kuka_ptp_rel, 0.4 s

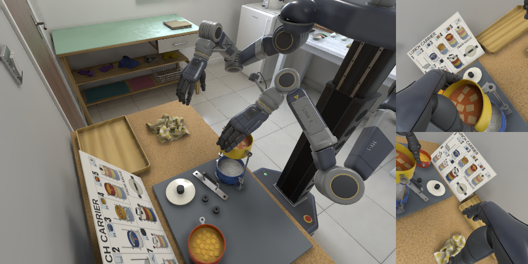R joints 73 55 -57 113 67 -92 -5, 442 -289 247, 0 0 -100, 90 43 0, 96, tips 15 -12 123, 21 106 124, 4 106 125, -13 107 122, -28 104 102. L joints 3 51 -66 110 13 -109 70, 422 -44 211, 5 -8 -100, -100 2 -5, 96, tips 17 12 123, 23 -108 123, 2 -104 127, -15 -100 123, -33 -115 95. Torso joints 579. Base. Camera 782 318 707, -37 -62 -69, -87 49 2

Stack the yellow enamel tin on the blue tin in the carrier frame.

L: PTP_REL {A1 0.95, A2 -1.89, A3 -1.46, A4 0.24, A5 -2.05, A6 1.70, A7 0.89}
L: GRIP(88.6)
